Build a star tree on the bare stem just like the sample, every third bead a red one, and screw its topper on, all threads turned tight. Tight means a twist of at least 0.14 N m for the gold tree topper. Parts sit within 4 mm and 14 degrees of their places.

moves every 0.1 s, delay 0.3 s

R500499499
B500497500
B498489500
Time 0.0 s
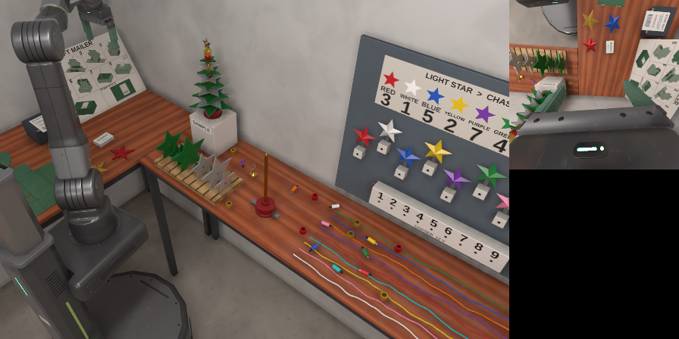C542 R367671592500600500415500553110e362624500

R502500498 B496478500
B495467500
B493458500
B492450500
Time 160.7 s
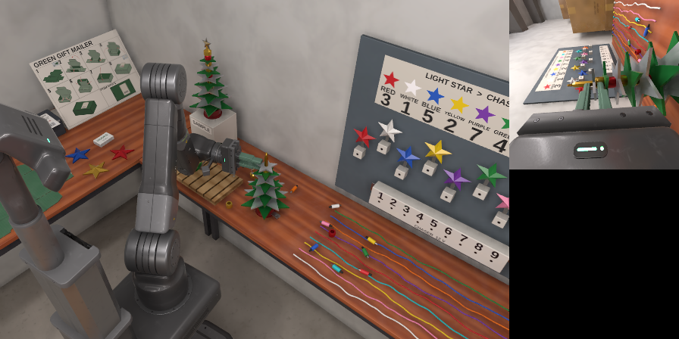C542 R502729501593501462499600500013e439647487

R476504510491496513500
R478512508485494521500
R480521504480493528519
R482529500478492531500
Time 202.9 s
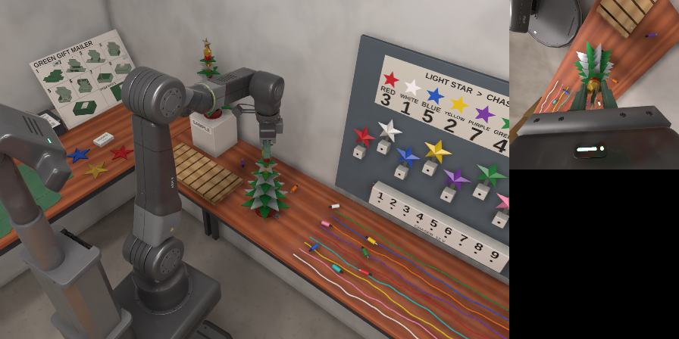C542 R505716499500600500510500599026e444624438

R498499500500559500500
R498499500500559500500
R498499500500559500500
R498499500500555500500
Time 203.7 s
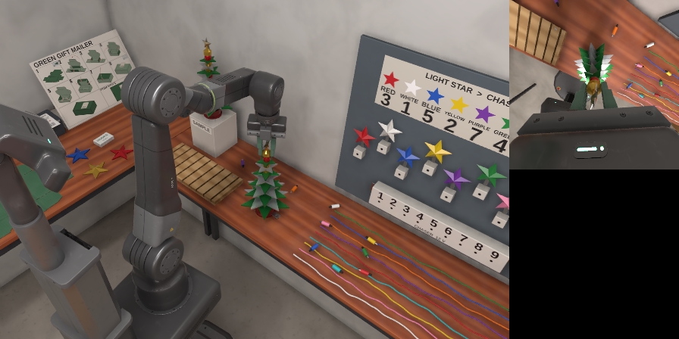C542 R505717499500600500598500479026e444624438

R499499500500500500500
hold
hold
hold
R499499500500500500500
hold
hold
hold
R499499500500500500530
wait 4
R500500499
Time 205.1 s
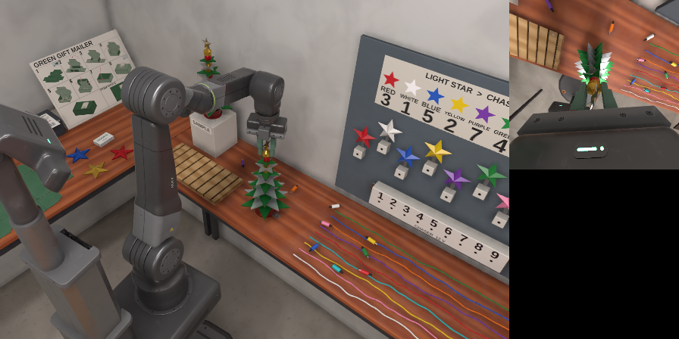C542 R505717499500600500597500474026e444624439

R500500499500494500500
R499500499500474500500
R499499500500454500500
R499499500501444500500
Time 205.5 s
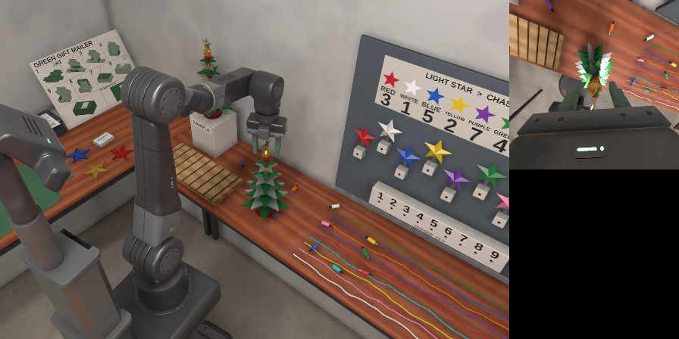C542 R505716499500600500597500474056e444624439

R499499500500443500500
R499499499500443500500
R499500500500443500500
R500500499500443500500
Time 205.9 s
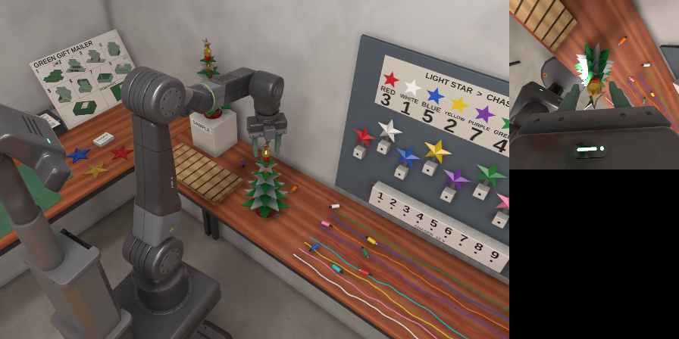C542 R505716499500600500595500531056e444624438

R500500499500443500500
R500499499500443500500
R499499500500443500500
R499499500500443500500
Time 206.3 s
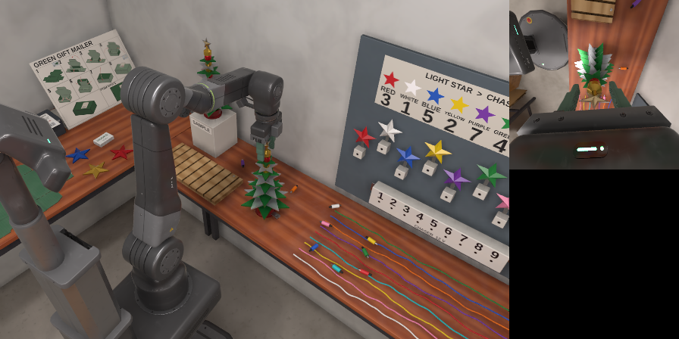C542 R505717499500600500540500592056e444624438

R499500500500443500500
R500500499500443500500
R500499499500443500500
R500499499500443500500
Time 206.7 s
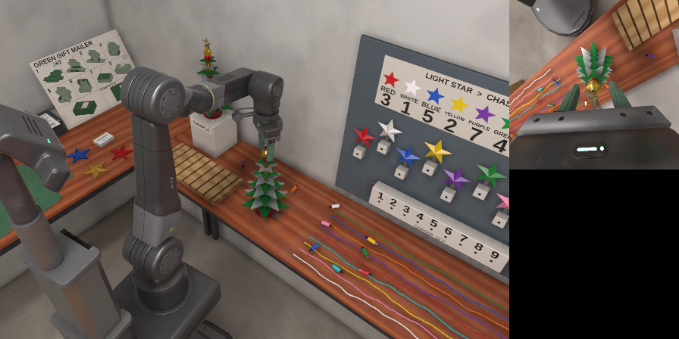C542 R505716499500600500458500591056e443624438

R499499500500443500500
R499500500500443500500
R499500499500443500500
R500500499500443500500
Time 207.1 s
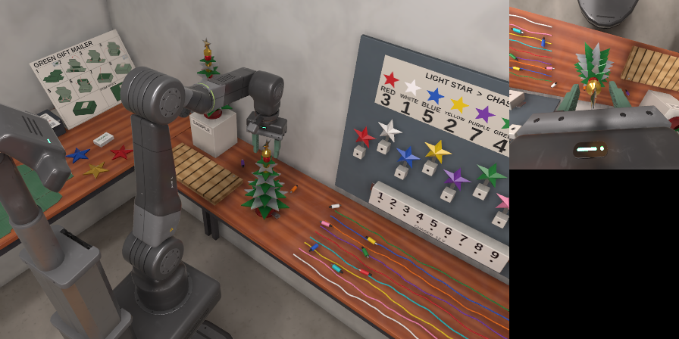C542 R505716499500600500404500529056e443624438

R500499499500443500500
R499499500500443499500
R499499500500443499500
R499500499500443500500
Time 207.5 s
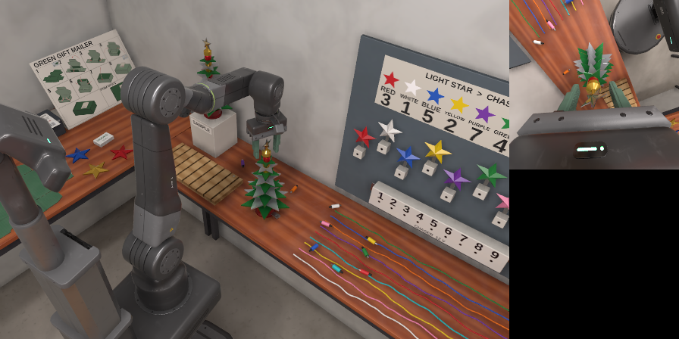C542 R505717499500600500415500447056e444624438

R500500499500443500500
R500500499500443500500
R499499500500448500460
R499499500500469500460
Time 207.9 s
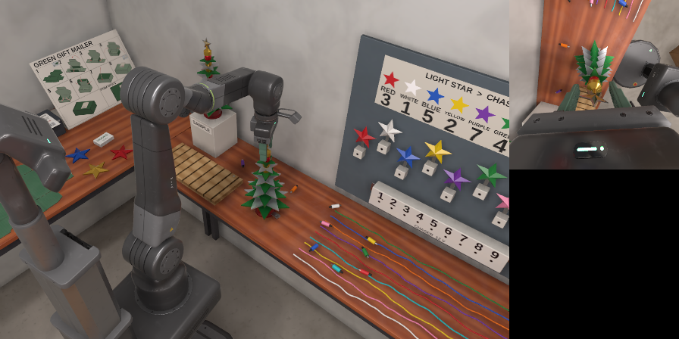C542 R505716499500600500483500401056e444624438

R500499499500489500460
hold
R499500499500500500460
R499500500500500500470
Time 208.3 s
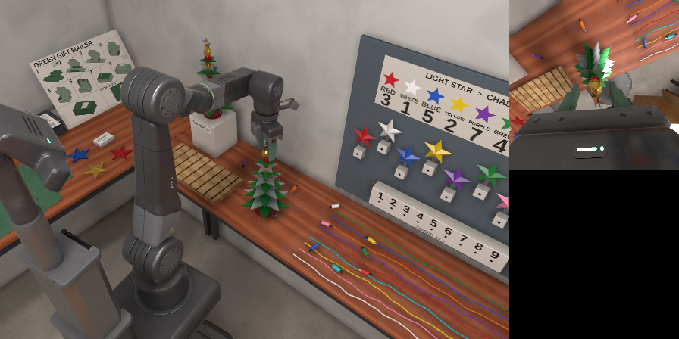C542 R505716499500600500549500413056e444624438

hold
hold
R499500500500506500500
R499500500500526500500
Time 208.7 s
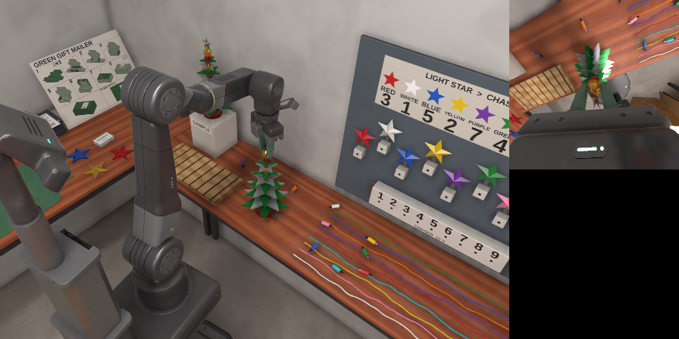C542 R505716499500600500551500414026e444624438

R499500500500546500500
R499500500500555500500
R499500500500557500500
R499500500500558500500
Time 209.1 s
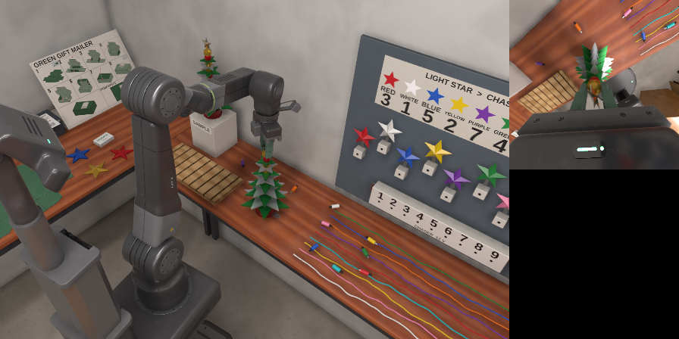C542 R505716499500600500528500404026e444624438

R499500500500557500500
R499500500500557500500
R499500499500557500500
R499500499500557500500
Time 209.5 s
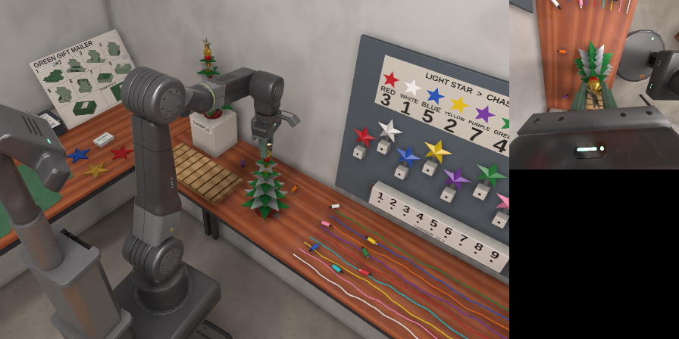C542 R505716499500600500446500416026e444624439

R499500499500557500500
R499500499500557500500
R498500499500557500500
R498500499500557500500
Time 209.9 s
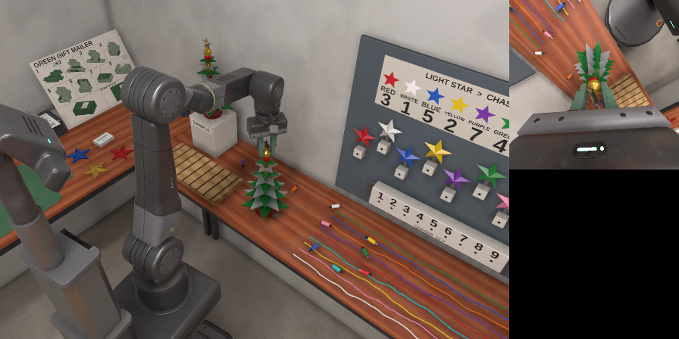C542 R505716499500600500401500484026e444624438

R498500499500558500500
R498500499500558500500
R498500499500557500500
R498500499500557500500
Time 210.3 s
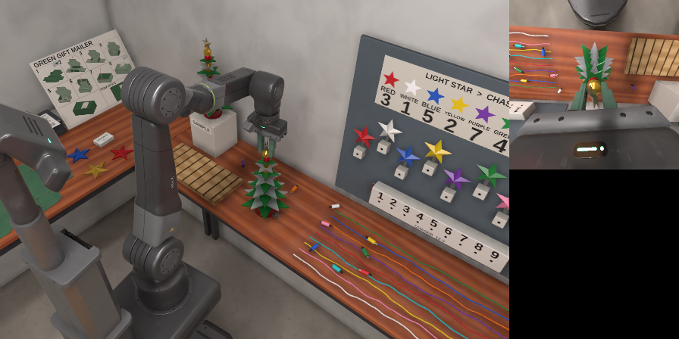C542 R505716499500600500422500563026e444624438

R498500500500557500500
R498500500500557500500
R498500500500557500500
R498500500500557500500
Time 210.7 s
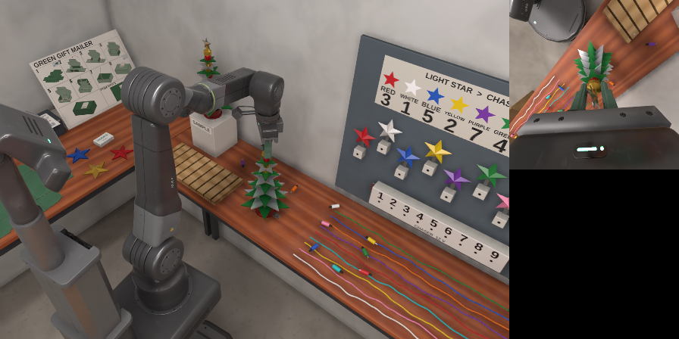C542 R505717499500600500496500600026e444624438

R498500500500557500500
R498500500500557500500
R498500500500557500500
R498500500500557500500
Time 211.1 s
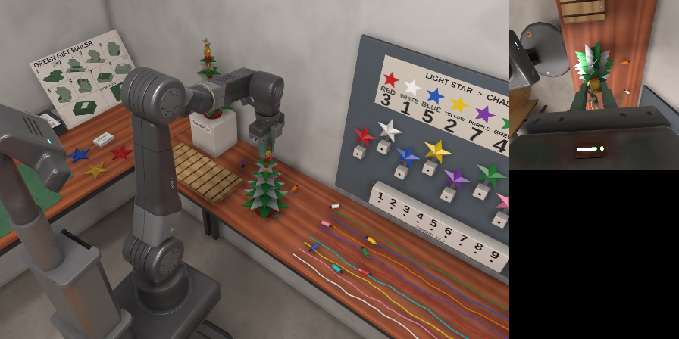C542 R505717499500600500572500569026e444624438

R498500500500552500500
R498500500500532500500
hold
hold
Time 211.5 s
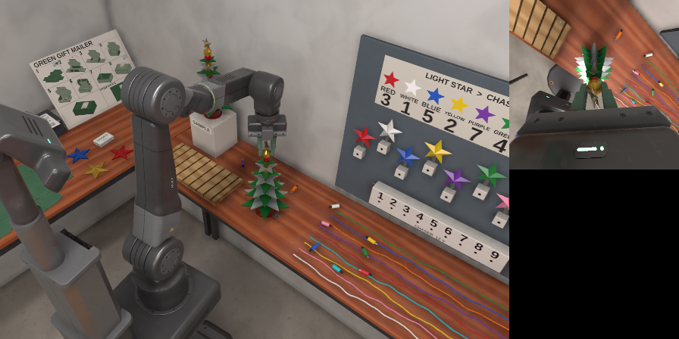C542 R505717499500600500600500493026e444624438

R499499500500500500500
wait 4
R499499500500500500500
hold
hold
hold
R499499500500500500530
hold
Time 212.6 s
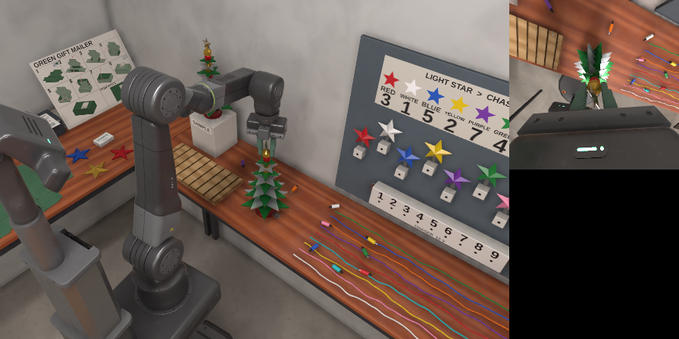C542 R505717499500600499596500474026e444624439

hold
hold
R500500499
hold
R499500499500492500500
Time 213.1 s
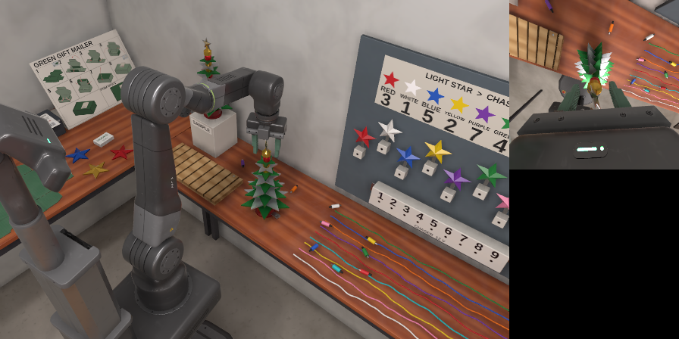C542 R505716499500600499596500474056e444624439

R499500499501470500500
R499500500501450500500
R499499500500443500500
R499499500500441500500
R500500500500441500500
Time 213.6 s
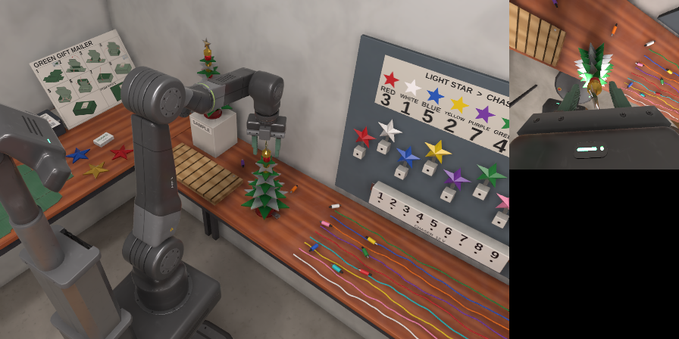C542 R505717499500600500600500493056e444624438

R500500499500441500500
R499499499500441500500
R499499499500441500500
R499500500500441500500
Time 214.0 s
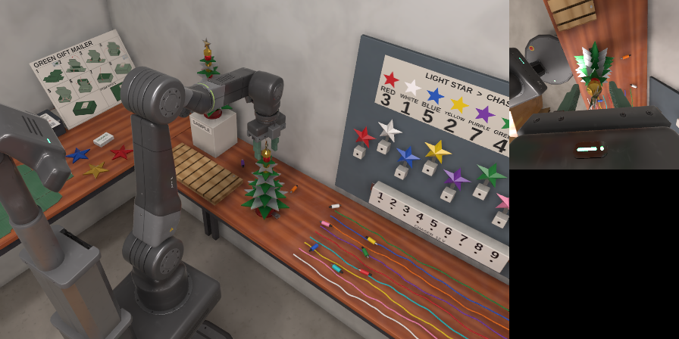C542 R505717499500600500571500571056e444624438

R500500500500441500500
R500499499500442500500
R500499499500442500500
R499500499500441500500
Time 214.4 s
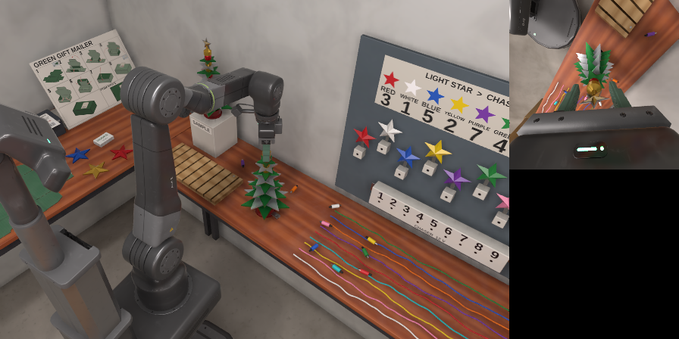C542 R505717499500600500491500600056e444624438

R499500500500441500500
R499499500500441500500
R500499499500441499500
R500500499500441499500
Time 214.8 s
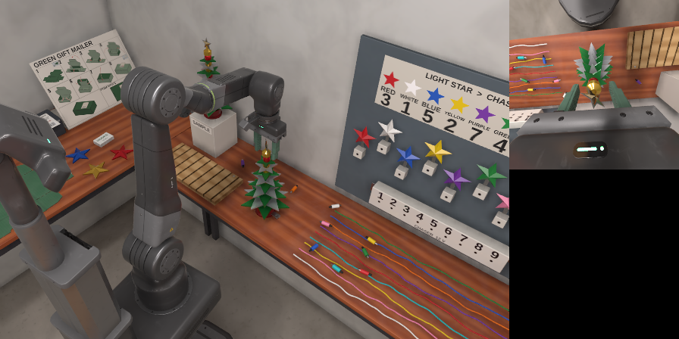C542 R505717499500600500418500557056e444624438

R499500499500448500460
R499499500500470500460
R500499500500490500460
hold
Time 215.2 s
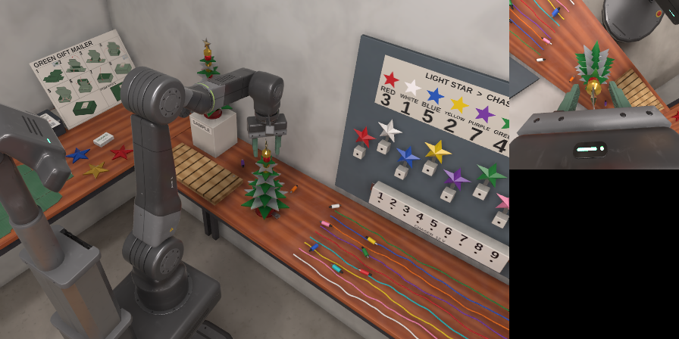C542 R505717499500600500403500474056e444624438

R499500499500501500463
hold
R499500499500507500500
R499500499500529500500
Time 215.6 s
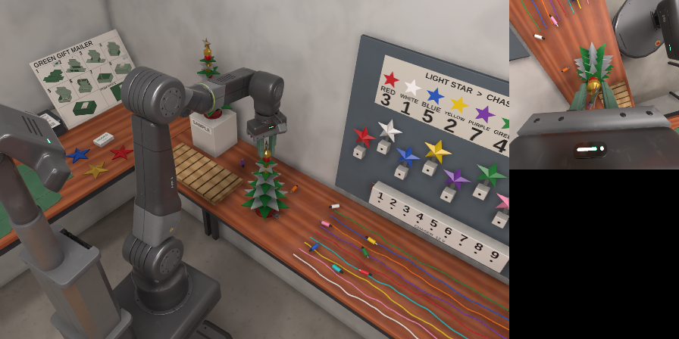C542 R505717499500600500414500449027e444624439

R499500499500549500500
R499500499500557500500
R499500499500559500500
R498500499500559500500
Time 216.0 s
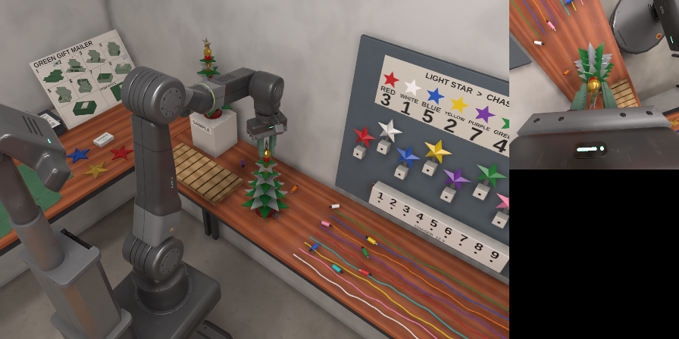C542 R505717499500600500406500466026e444624439

R498500499500559500500
R498500499500559500500
R498500499500559500500
R498500499500559500500
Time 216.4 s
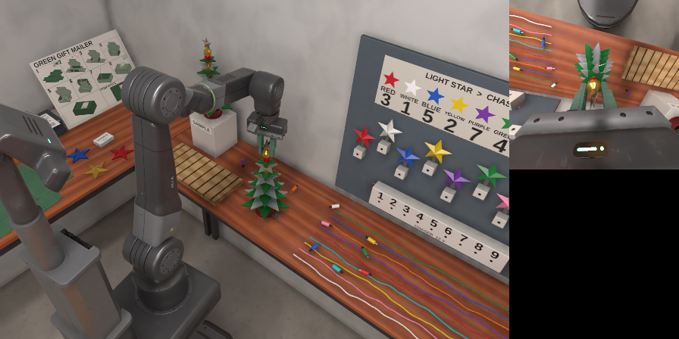C542 R505717499500600500413500549026e444624439

R498500499500559500500
R498500499500559500500
R498500500500559500500
R498500500500559500500
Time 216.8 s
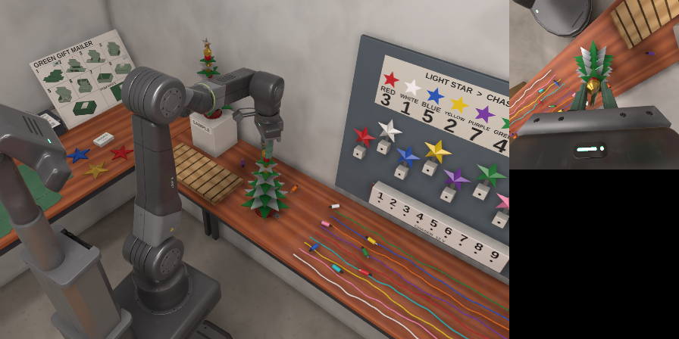C542 R505717499500600500481500598026e444624438

R498500500500559500500
R498500500500559500500
R498500500500559500500
R498500501500558500500
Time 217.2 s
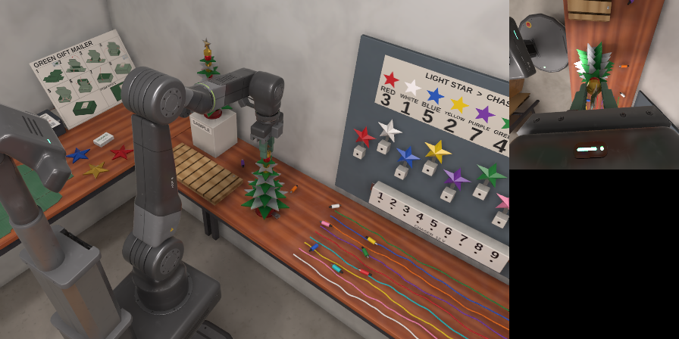C542 R505717499500600500563500577026e444624439

R498500501500551500500
R498500501500530500500
hold
hold
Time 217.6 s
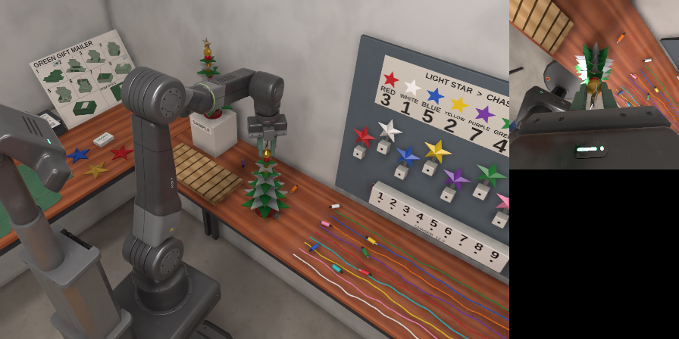C542 R505717499500600500600500502026e444624439

R499500500500500500500
hold
hold
hold
hold
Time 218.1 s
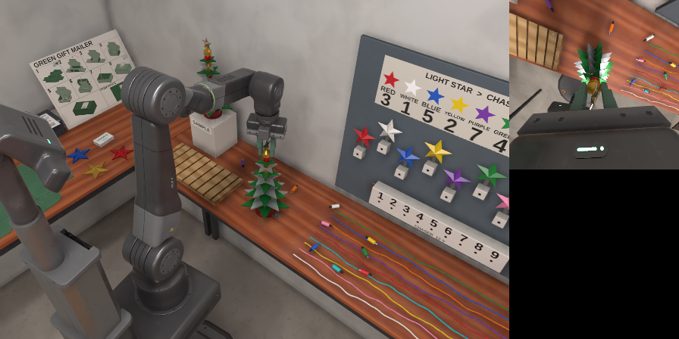C542 R505717499500600500597500475026e444624439

hold
hold
hold
hold
R499500500500500500530
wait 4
R500499499
R500499499500491500500
R499499500501469500500
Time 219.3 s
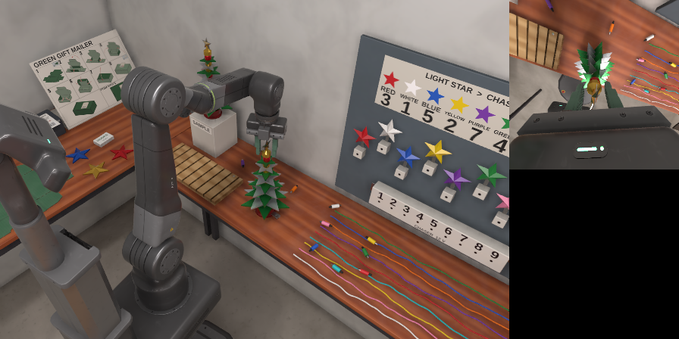C542 R505717499500600499597500475049e444624439

R499500500501451500500
R499500500500444500500
R499499500500443500500
R499499500500443500500
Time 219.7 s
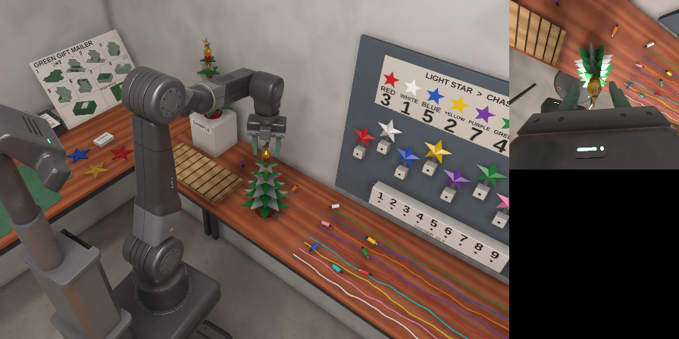C542 R505717499500600500600500495056e444624439

R500499499500443500500
R500500499500443500500
R500500499500443500500
R499500499500443500500
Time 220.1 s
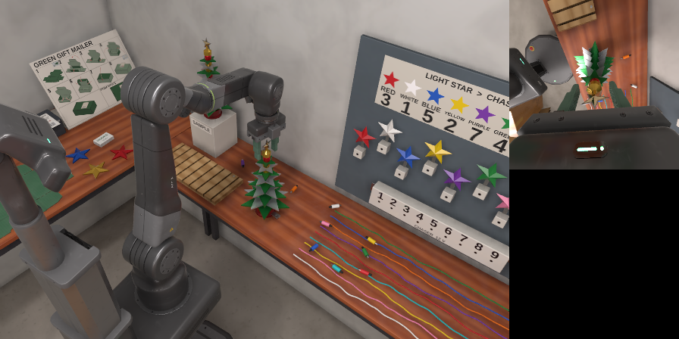C542 R505717499500600500571500570056e444624438

R499499500500443500500
R499499500500443500500
R500500499500443500500
R500500499500443500500
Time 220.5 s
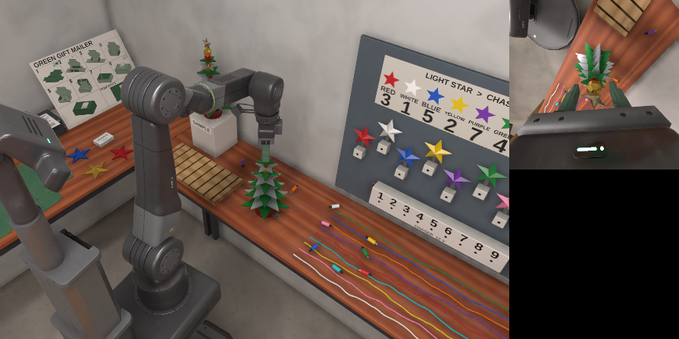C542 R505717499500600500494500600056e444624438

R500499499500443500500
R499499500500443500500
R499500500500443500500
R499500500500443500500
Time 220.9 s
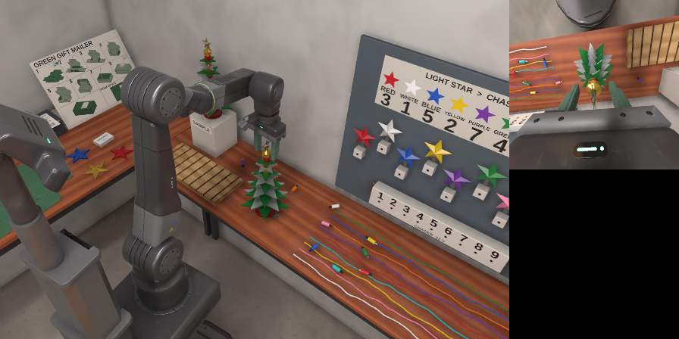C542 R505717499500600500421500562056e444624438

R500499499500443499500
R500499499500443499500
R499499499500443500500
R499500500500443500500
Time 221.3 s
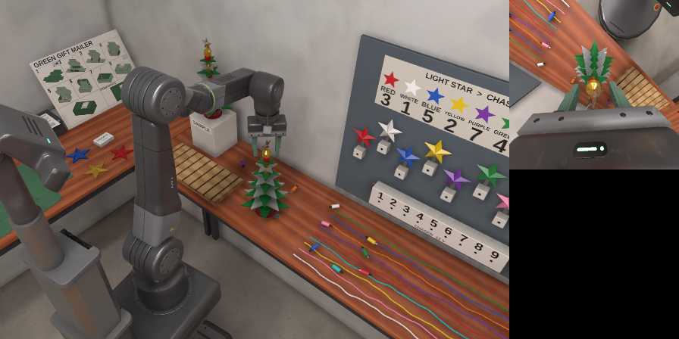C542 R505717499500600500402500482056e444624439

R500500500500443500500
R499500499500443500500
R499499499500443500500
R499499499500443500500
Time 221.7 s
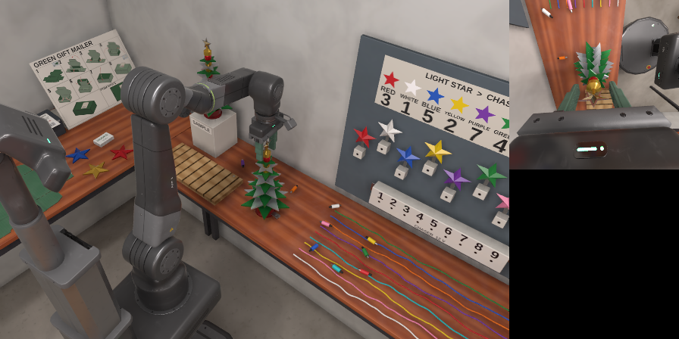C542 R505717499500600500448500415056e444624438

R500499500500452500460
R500500500500473500460
R500500499500492500460
hold
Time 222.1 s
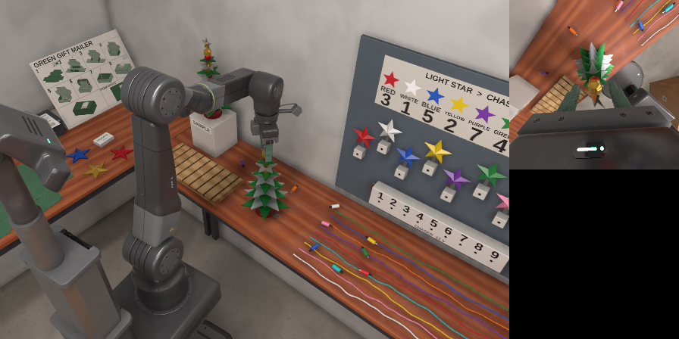C542 R505717499500600500529500404056e444624439

R499499499500500500460
R499499500500500500470
hold
hold
